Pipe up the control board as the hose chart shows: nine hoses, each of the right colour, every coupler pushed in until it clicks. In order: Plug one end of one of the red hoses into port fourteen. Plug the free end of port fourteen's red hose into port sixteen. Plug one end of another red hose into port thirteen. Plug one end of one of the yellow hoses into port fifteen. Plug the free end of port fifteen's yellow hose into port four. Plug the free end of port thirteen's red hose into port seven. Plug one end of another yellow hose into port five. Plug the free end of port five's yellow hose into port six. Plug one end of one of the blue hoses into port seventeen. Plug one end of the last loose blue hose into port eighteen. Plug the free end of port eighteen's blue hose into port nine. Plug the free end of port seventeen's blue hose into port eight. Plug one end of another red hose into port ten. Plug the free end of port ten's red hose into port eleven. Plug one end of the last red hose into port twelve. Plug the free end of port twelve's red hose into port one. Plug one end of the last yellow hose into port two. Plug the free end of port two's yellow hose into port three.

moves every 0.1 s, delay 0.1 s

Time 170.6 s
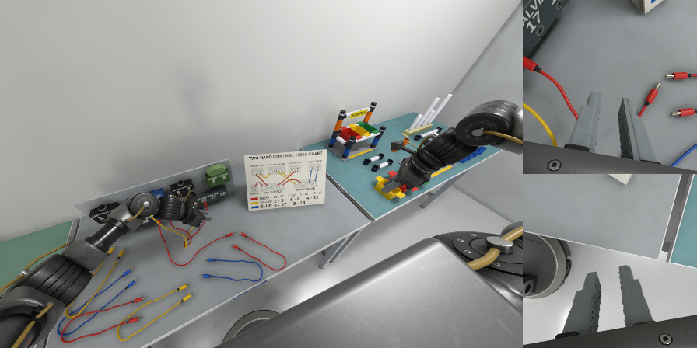C546 R610621349481597515564500577020e650542285 L443674351539585536568500426019e389608271 E479546

L528517484499519501500
L525518486499518501500
L522519488499517501500
L518519491499513501500
L514522494499507501500
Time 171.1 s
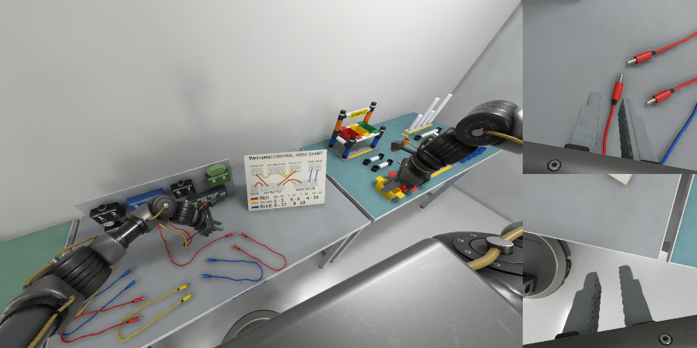C546 R610621349481597515564500577020e650542285 L456684344547586521541500409019e397609276 E479546

L511521496500503501500
L506512497
L501504499
hold
hold
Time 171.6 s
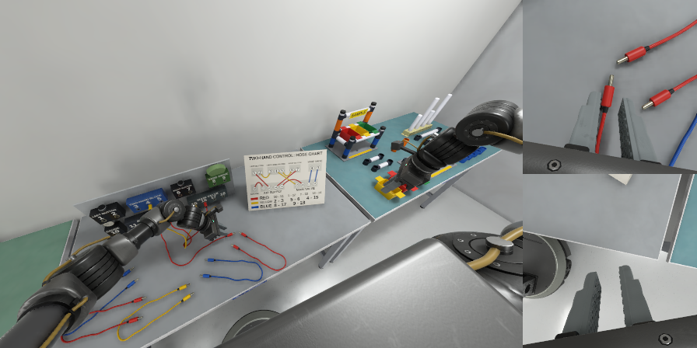C546 R610621349481597515564500577020e650542285 L460691343547587518537500407019e403611277 E479546

L503508501
L505516501500499500500
L506520501
L503519501
L502516500
